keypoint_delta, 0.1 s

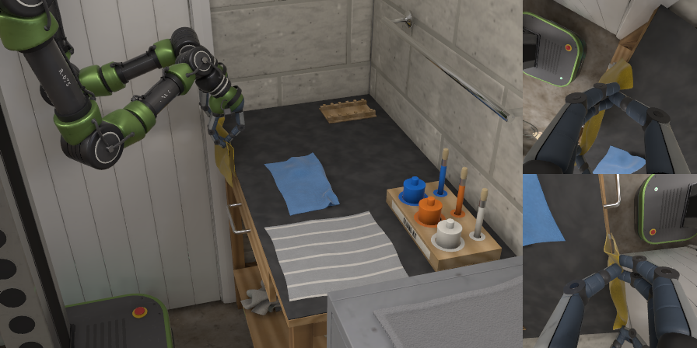R -120 779 1431, 0 100 0, -98 0 -18, 0, tips 0 7 140, 12 19 144, -12 17 145. L -169 779 1589, -2 100 -1, 84 2 54, 0, tips 0 7 141, 12 5 144, -12 -1 141. Base. Camera 1649, -2 53 85, 100 5 0

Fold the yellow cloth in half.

R520510509500500501500500501t500516489i500486495m500481493 L519510509501500502501501502t500484491i500516490m500507496 B500500500
